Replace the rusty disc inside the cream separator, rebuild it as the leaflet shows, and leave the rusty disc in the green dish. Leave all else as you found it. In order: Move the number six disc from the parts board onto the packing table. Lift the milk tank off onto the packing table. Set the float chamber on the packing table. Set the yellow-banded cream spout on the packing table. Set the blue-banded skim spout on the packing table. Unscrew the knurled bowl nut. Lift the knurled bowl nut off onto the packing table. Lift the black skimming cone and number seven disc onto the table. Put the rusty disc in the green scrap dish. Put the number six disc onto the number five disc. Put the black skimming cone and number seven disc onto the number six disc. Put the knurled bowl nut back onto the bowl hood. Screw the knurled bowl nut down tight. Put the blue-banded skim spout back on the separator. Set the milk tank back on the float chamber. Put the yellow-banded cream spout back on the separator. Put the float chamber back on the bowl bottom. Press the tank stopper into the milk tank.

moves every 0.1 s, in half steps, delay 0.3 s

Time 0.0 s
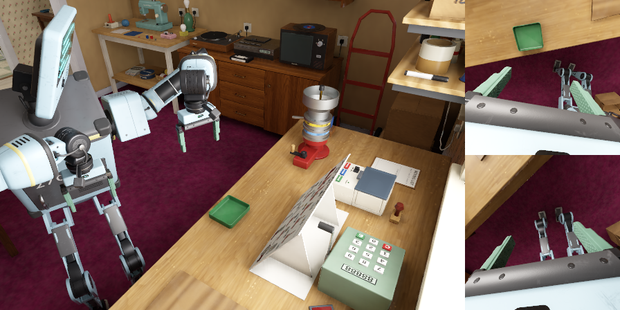C536 R388671433501600500415501447110e337614374 L468648473500600500415500447110e464608549

hold
B500500504
B500501514
B501502527
B501502540
B501503552
B502503561
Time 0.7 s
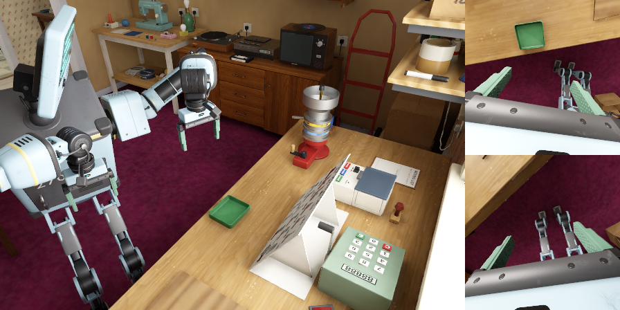C536 R390671434501600500417501445110e339614374 L468648476500600500417500445110e463608551

B502504568
B502504573
B501504575
B501504574
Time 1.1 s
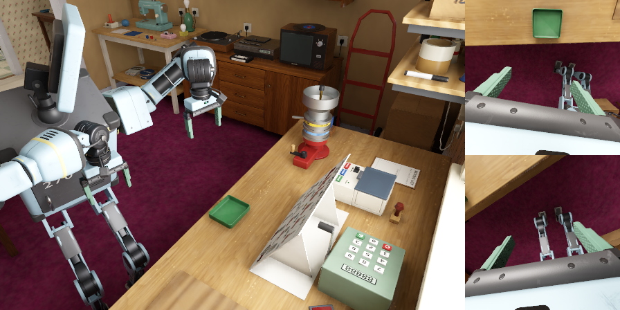C536 R399671444501600500427501432110e357614376 L470648498500600499427500432110e454608569

B502504570
B502504564
B501503556
B501503546
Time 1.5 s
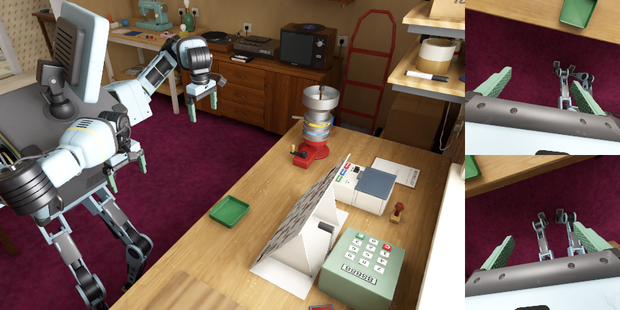C536 R409671459501600501444501417110e383614383 L466648528501600499444500417110e435609593

B501502535
B501501521
B500500508
hold
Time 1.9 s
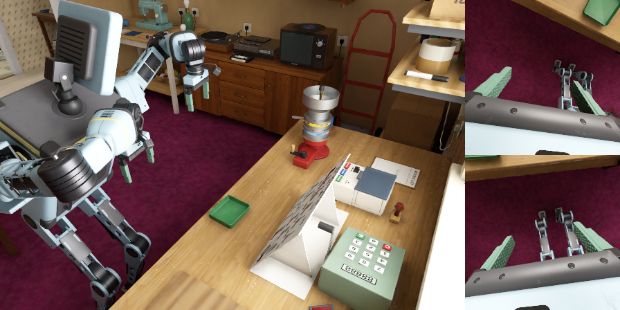C536 R414671471500600501458501409110e402614393 L459648548501600500458500409110e417609609

hold
hold
hold
R499490482500500500473 L500500500500490500491
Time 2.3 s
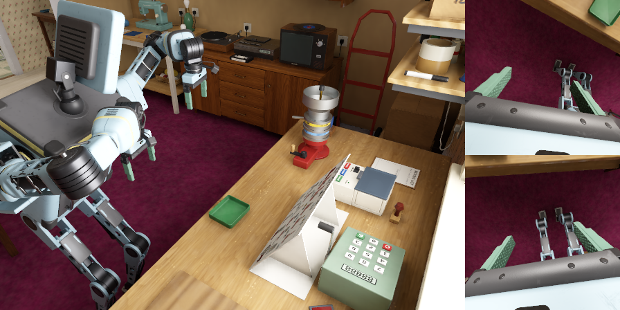C536 R415671473500600501460501408110e406614395 L458648551501600500460500408110e412608612

R495482461 L500500500500478500482
R490486432 L498500499500474500500
R486496407 L501500498500474500490
R486506396 L501500498500474500500
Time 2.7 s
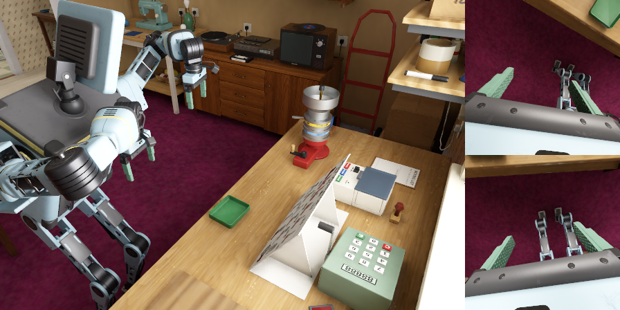C536 R415670470501600501460501408103e405614394 L458648551500600500465500406096e412608611

R485514393 L500500500500474500491
R485518393499500502500e429524413 L499500502500474500500
R485518393 L500498500500474500491
R486520396 L500498500500476500500
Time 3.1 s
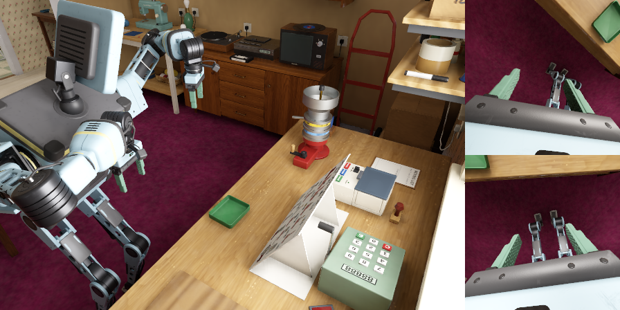C536 R412670451501600501460501408083e396616377 L458648551500600500484500401075e411606611

R486522396 L500500500502476501490
R486524396 L500500500502474501500
R486524396 L500500500500474500491
R486524396e404526459 L500500500500474500500
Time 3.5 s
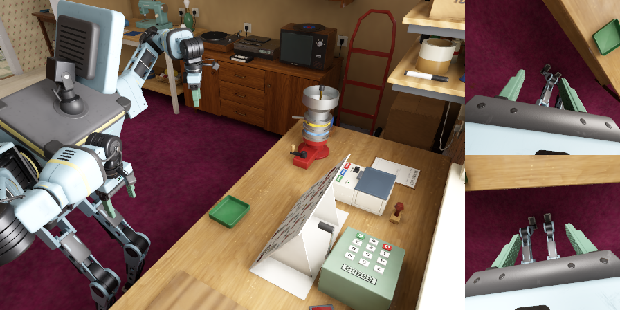C536 R409674427501600501460501408083e379623358 L458648551500600500503500400057e409604610

R486526396e406526466 L500500500500474500491
R488526397e409524474 L500500500500476500500
R486528396 L500500500500478500500
R485528398500500500500 L500500500500486500500
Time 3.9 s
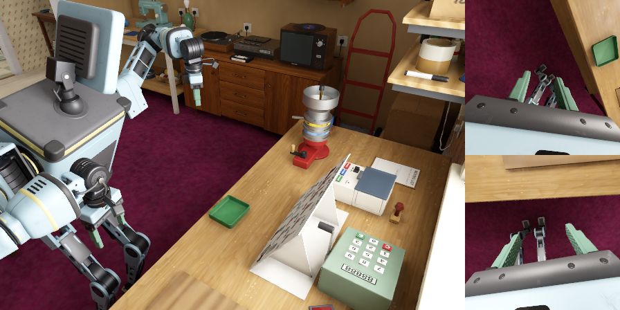C536 R407679404501600501460501408083e358630346 L458648551500600500523500403038e408601609

R487528399
R487528399
R487530399
R488532397
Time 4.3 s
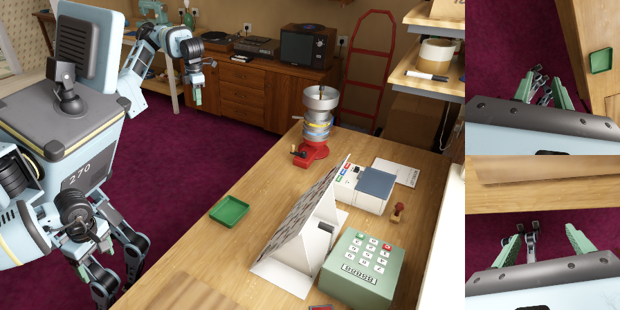C536 R404685381500600501460501408083e339636342 L458648551500600500536500407036e406598608

R488532397
R487532399
R487532399
R487534399e487500501
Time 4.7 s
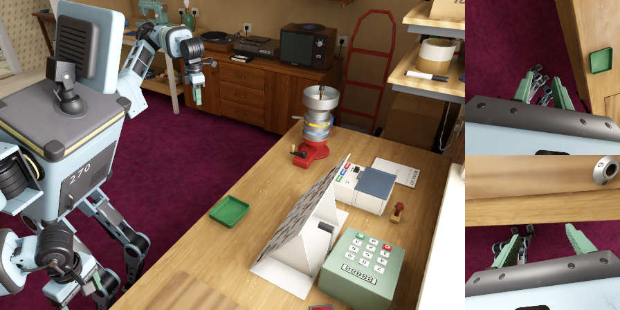C536 R401692359500600501460501408083e326640342 L458648551500600500536500407036e406598608

R489536399
R489536399
R486540400
R488540401
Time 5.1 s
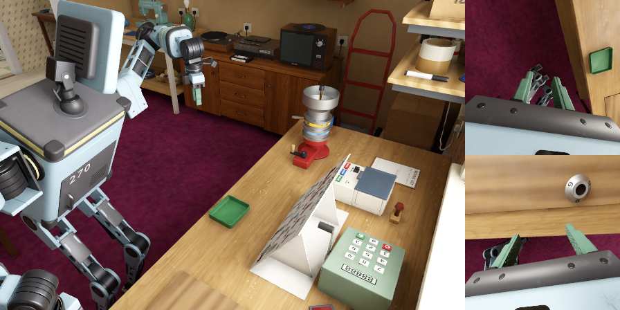C536 R398699337500600501460501408083e321641342 L458648551500600500535500407036e406598608

R489542404
R491546409
R492548416
R496544439
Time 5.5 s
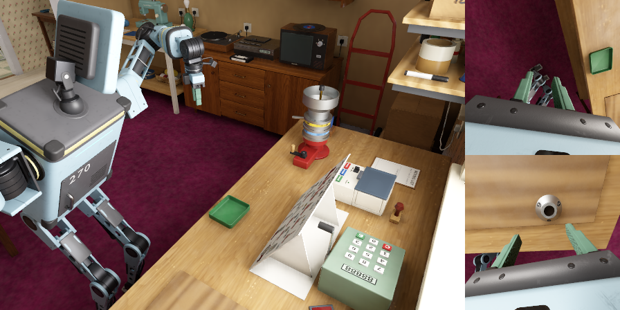C536 R395708315500600501460501408083e323643342 L458648551500600500535500407036e406598608

R499534467
R501520487
hold
R502500501
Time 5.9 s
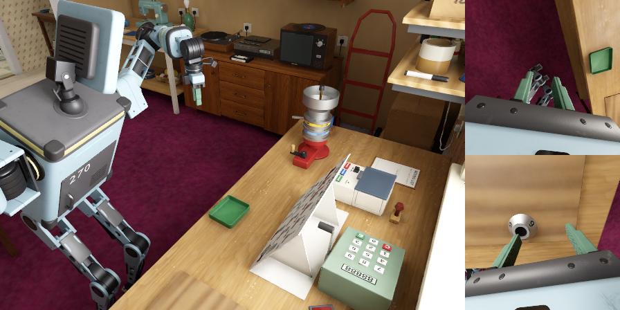C536 R394718299500600501460501408083e330646342 L458648551500600500535500407036e406598608

hold
R501498503
R506486511e496488500
R511472524
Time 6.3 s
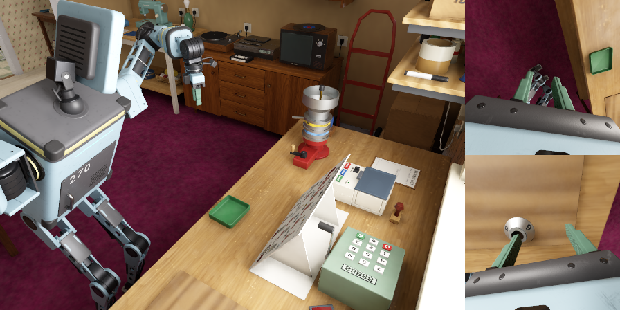C536 R394720298500600500460500408083e332647342 L458648551500600500535500407036e406598608

R519468543
R522476555
R520488545
R513502530
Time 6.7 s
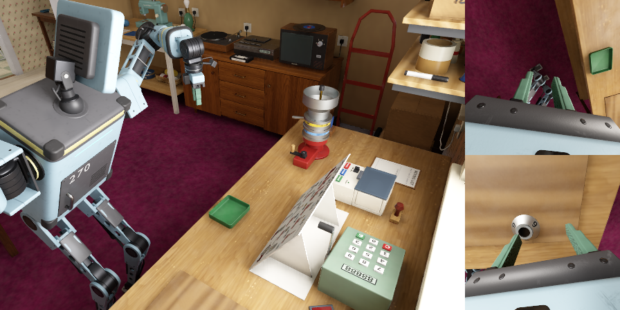C536 R395716302500600500460500408083e331645342 L458648551500600500536500407036e406598608

R505506513
R502504505
hold
hold
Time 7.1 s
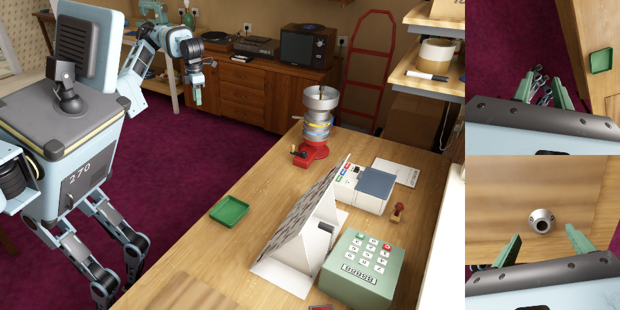C536 R399714310500600500460500408083e329645342 L458648551500600500535500407036e406598608

R498514499
R498530499
R498540499
R499540497
R498528499
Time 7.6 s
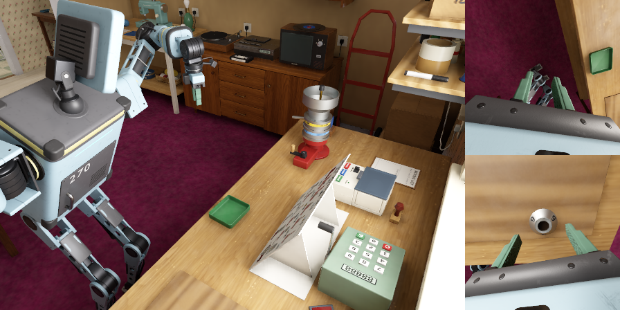C536 R399715311501600500460500408083e329645342 L458648551500600500536500407036e406598608

R500516500
R500518500
R500526500
R500524500
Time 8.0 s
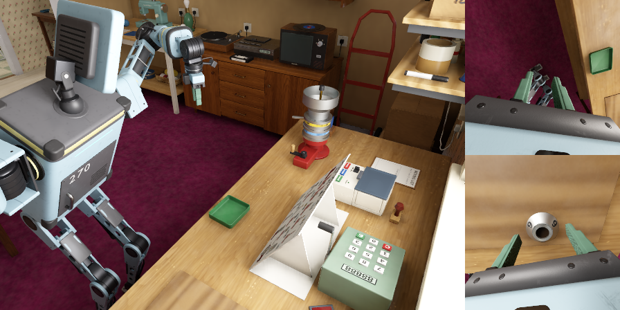C536 R399723311500600500460500408083e330647342 L458648551500600500535500407036e406598608

R500516500
R500508500
hold
hold
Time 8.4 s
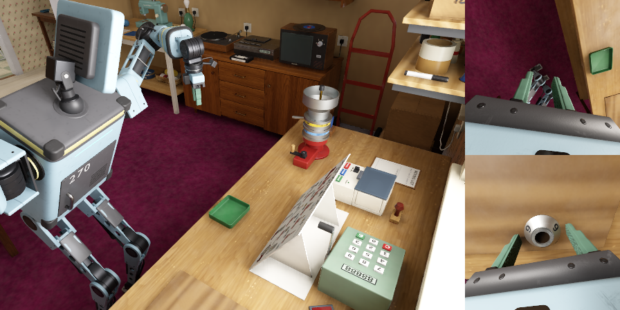C536 R399728310500600500460500408083e331649342 L458648551500600500535500407036e406598608

R500502500499500502473
hold
hold
hold
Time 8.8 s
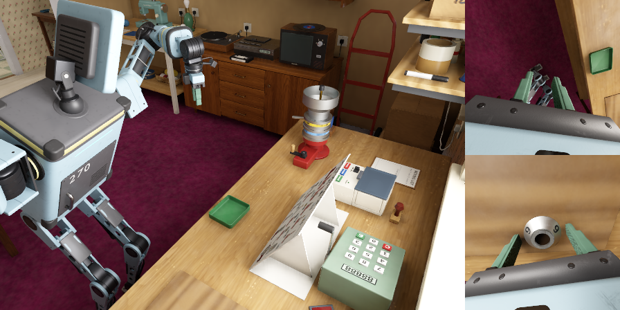C536 R399728310500600500460500408083e332649342 L458648551500600500535500407036e406598608

hold
R498502499500500500500
hold
hold
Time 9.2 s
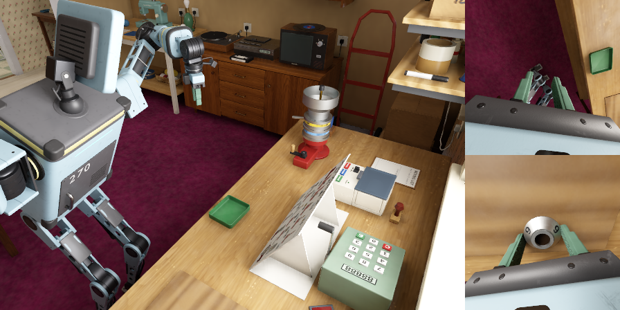C536 R399728311500600500460500408066e332649342 L458648551500600500536500407036e406598608

hold
R499480502
R500456511e486478498
R501434533
R500424556
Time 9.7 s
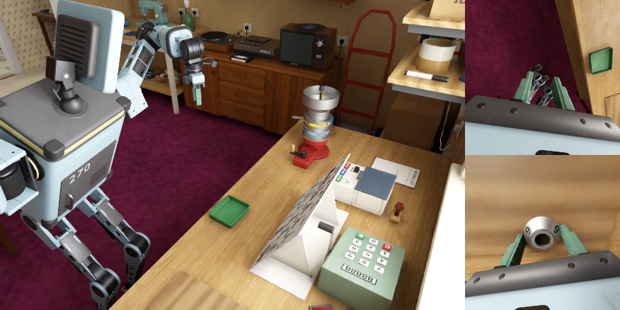C536 R399728311500600500460500408066e332649342 L458648551500600500536500407036e406598608

R501428574
R500438585502500501500
R497446592
R498452595
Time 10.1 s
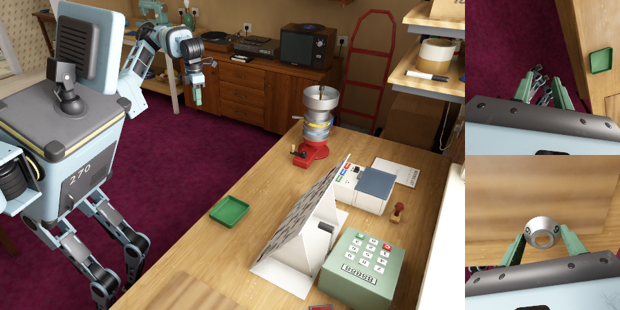C536 R398716317500600499460499408066e326645342 L458648551500600500536500407036e406599608

R500462596
R498472591
R499488569
R499504543
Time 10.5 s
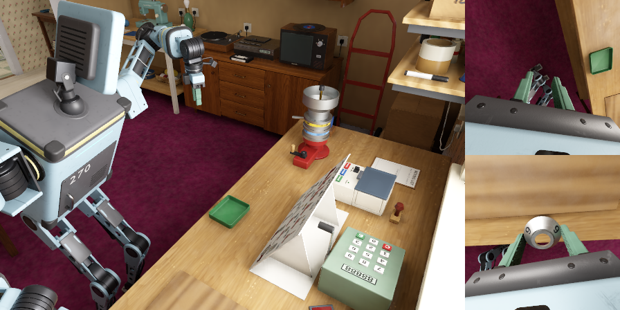C536 R398703337500600499460499408066e320642342 L458648551500600500536500407036e406599608

R500508520
hold
hold
hold
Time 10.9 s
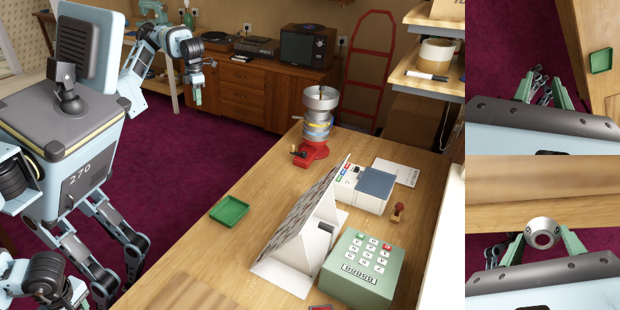C536 R397700352500600500460500408065e320642342 L458648551500600500535500407036e406599608

hold
B500502500
B501504500
B502505500
B502507499
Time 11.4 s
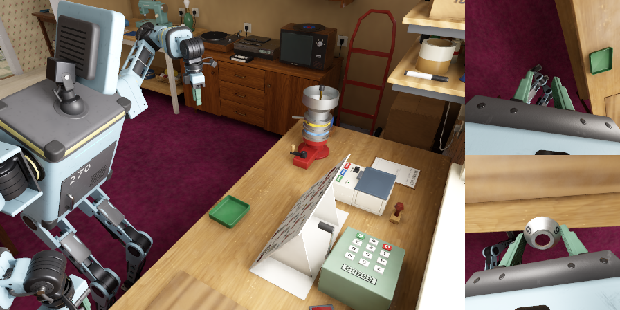C536 R397701352500600500460500408065e320642342 L458648551500600500535500407036e406599608

B502509499
B503511500
B504513500
R502500501 B504515500
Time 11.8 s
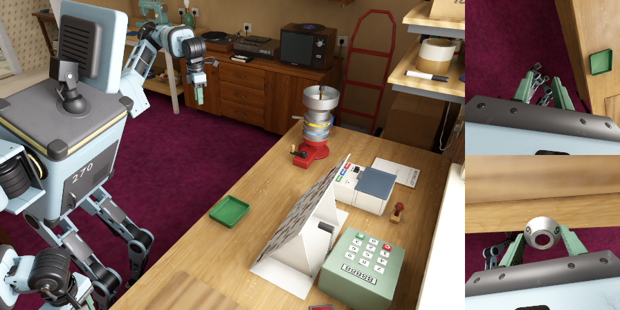C536 R399701354500600500460500408065e322642344 L460648553500600500535500406036e408599610

B504516499
B505517499
B506519499
B506521500
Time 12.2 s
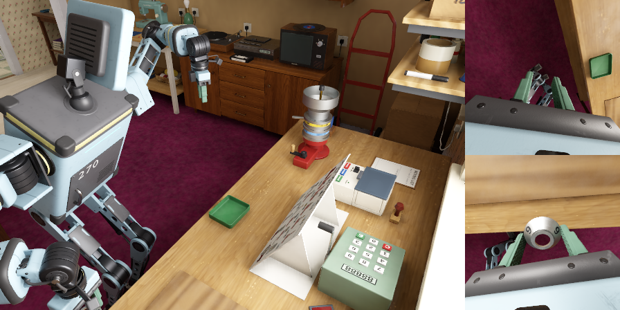C536 R403701359500600500460500408065e325642349 L464648558500600500535500406036e411599614

B506523500
B506524499
B507526499
B508527499
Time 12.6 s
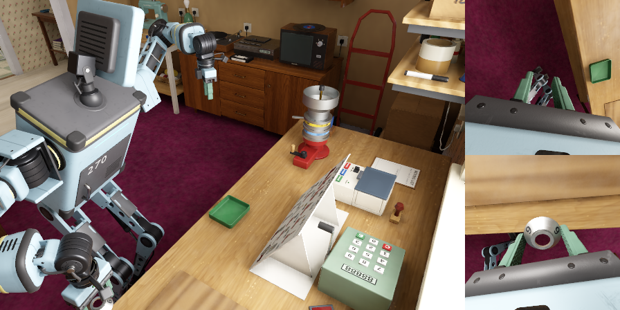C536 R408701366500600500460500408065e330642355 L469648564500600500535500406036e417599621

B508529499
B508530499
B508531499
B509532499
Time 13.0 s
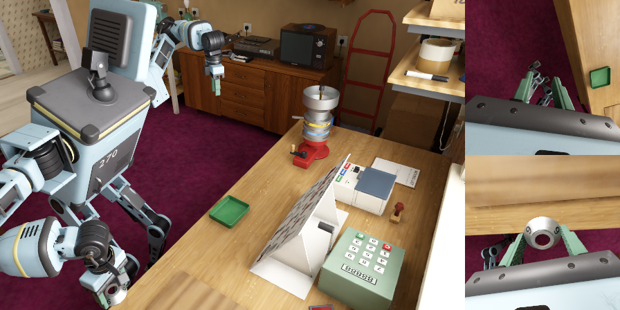C536 R415701375500600500460500408065e337642364 L477648573500600500535500406036e425599630

B509533499
B510534499
B510535499
B510536499
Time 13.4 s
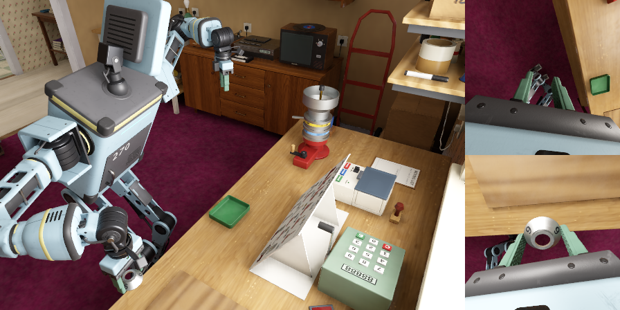C536 R424701386500600500459500409065e346642375 L486648584500600500535500406036e434599640

B510537499
B510538499
B511539499
B511539499
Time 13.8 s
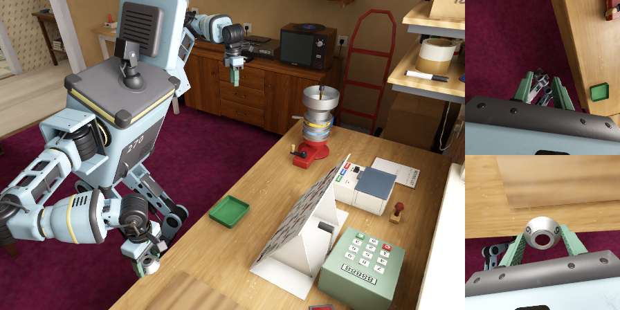C536 R434701398500600500459500409065e355642388 L497648596500600500534500406036e444599652

B511539499
B511540498
B511541498
B511541499
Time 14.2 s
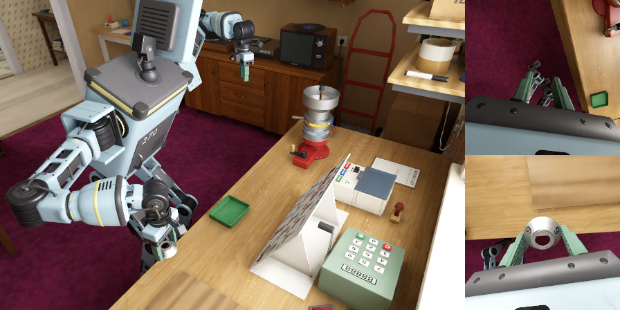C536 R445701411500600500459500409065e366642401 L508648609500600500534500406036e456599665

B511541499
B511541499
L498500499 B512541499
B512540499
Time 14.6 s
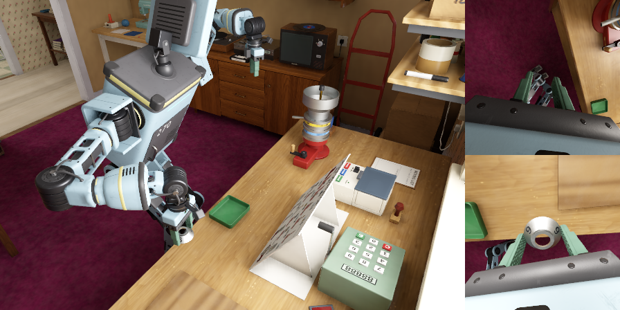C536 R456701425500600500459500409065e377642415 L520648623500600500534500406036e468599679

B511540499
B511540498
B511540498
B511540499
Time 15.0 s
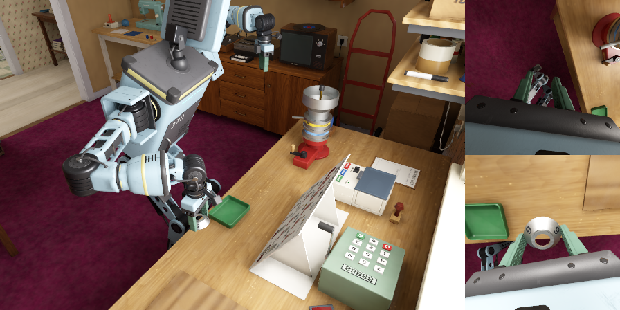C536 R467701439500600500458500409065e389642429 L532648636500600500533500406036e481599693

B511540499
B511539499
L500500500 B510538499
B510537499
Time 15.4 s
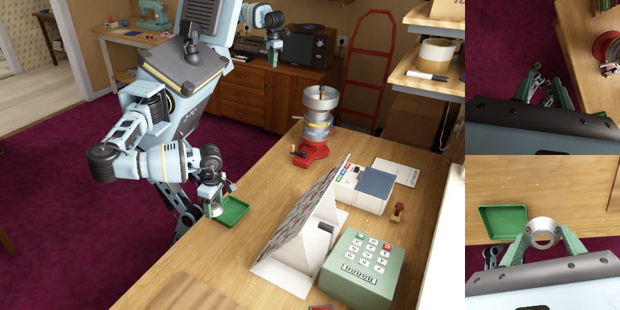C536 R479701453500600500458500409065e400642443 L544648650500600500533500406036e493599707

B510536499
B510535499
B509534499
B509534499
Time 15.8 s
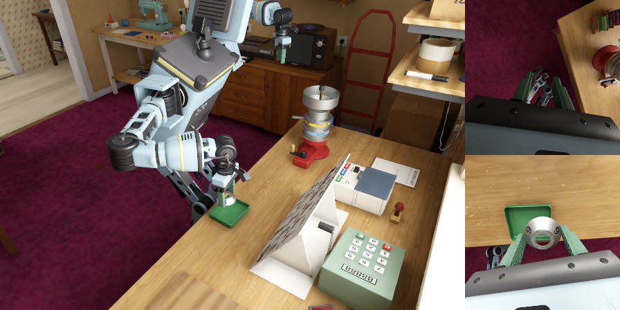C536 R489701466500600500457500409065e411642457 L556648663500600500533500405036e505599720

B509533499
B509531499
B508530499
B508528499
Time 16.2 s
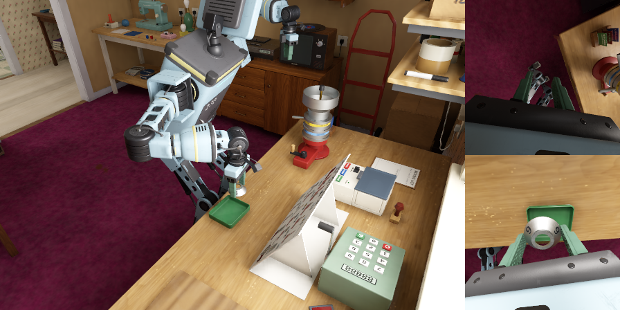C536 R499701477500600500457500410065e420642469 L566648674500600500532500405036e515599731

B508527499
B507526499
B507525499
B506523499
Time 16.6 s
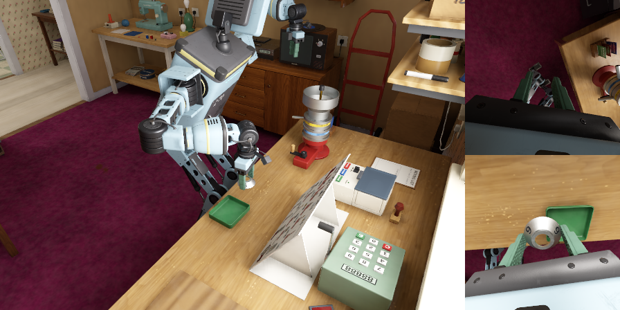C536 R507701487500600500457500410065e429642479 L575648684500600500532500405036e524599741

B506521500
B505520500
B505518499
B505516499
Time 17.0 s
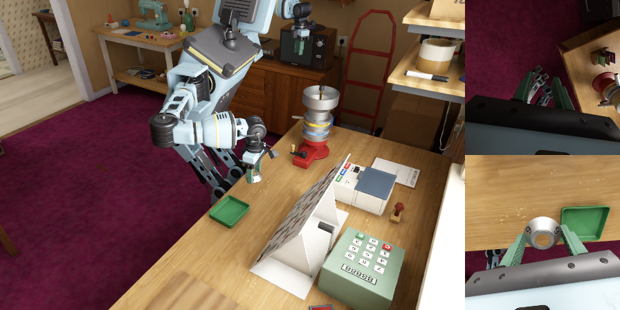C536 R514701495500600500457500410065e436642488 L582648692500600500532500405036e532599750

B504515500
B503513500
B503511499
B503510499
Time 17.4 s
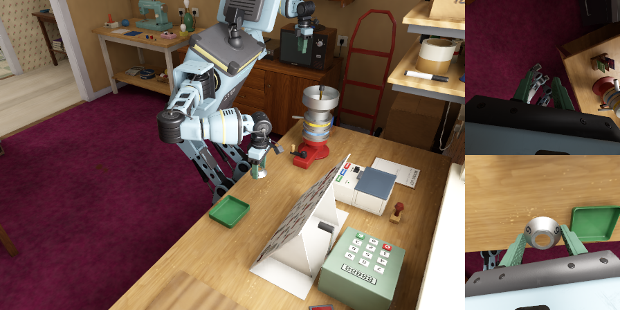C536 R519701501500600500457500410065e441642494 L588648697500600500532500405036e538599756

B502508500
B502506500
B501504500
hold
